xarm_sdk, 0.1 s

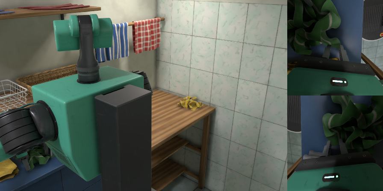R 586 -70 22, -6 13 -99, 91 43 0, 27. L 560 68 22, -4 -13 -99, -94 34 0, 28. Base. Camera -681 517 894, 63 -67 -38, -73 -68 0
right.set_servo_cartesian([585.5, -70.2, 22.4, 179.9, -8.1, 115.2])
right.set_gripper_position(210)
left.set_servo_cartesian([560.3, 68.2, 22.5, -179.8, -8.0, -109.9])
left.set_gripper_position(216)
base.move(0.0, 0.0, 0.0)

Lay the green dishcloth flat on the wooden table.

right.set_servo_cartesian([585.5, -70.0, 17.4, 179.8, -8.1, 115.2])
left.set_servo_cartesian([560.3, 68.6, 18.6, -179.7, -8.0, -109.9])
